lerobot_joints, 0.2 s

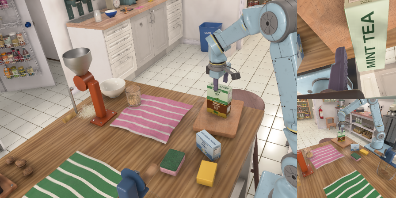R joints 33 19 -4 105 -16 65 -46, 427 -274 1083, 0 -1 -100, -16 -99 1, 70. Torso joints 542. Camera 122 600 1624, 51 -67 -53, -83 -54 -11
{"j1.pos": 33.3, "j2.pos": 18.8, "j3.pos": -4.2, "j4.pos": 105.4, "j5.pos": -16.4, "j6.pos": 65.1, "j7.pos": -46.3, "grip.pos": 97, "t1.pos": 541.9}

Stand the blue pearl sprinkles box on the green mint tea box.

{"j1.pos": 30.9, "j2.pos": 14.9, "j3.pos": -4.0, "j4.pos": 106.8, "j5.pos": -17.8, "j6.pos": 68.2, "j7.pos": -43.6, "grip.pos": 100, "t1.pos": 541.8}
